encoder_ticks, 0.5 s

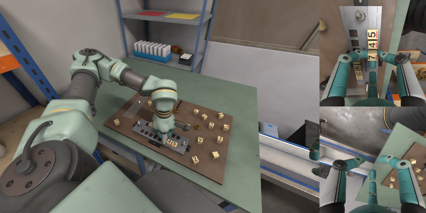R joints 107 43 -96 106 -114 113 112, 474 -213 1083, 0 0 -100, -5 100 0, 38, tips 0 -27 147, 23 14 147, -23 14 147. L joints 96 56 -104 137 -123 97 -89, 346 232 960, 0 -2 -100, -77 -64 1, 19, tips 0 19 147, 18 -10 146, -11 -6 146. Torso joints 398. Base. Head 38 43. Camera 91 51 1437, 57 45 -69, 62 -79 0
3266,2542,960,3257,754,3332,3327,38,0,-27,147,23,14,147,-23,14,147,3144,2682,869,3605,649,3150,1041,19,0,19,147,18,-10,146,-11,-6,146,398,0,0,2048,2482,2539

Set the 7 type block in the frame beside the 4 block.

3265,2542,960,3256,754,3332,3327,38,0,-27,147,23,14,147,-23,14,147,3134,2691,868,3615,631,3134,1046,4,0,15,145,13,-8,145,-7,-4,144,398,0,0,2048,2482,2539
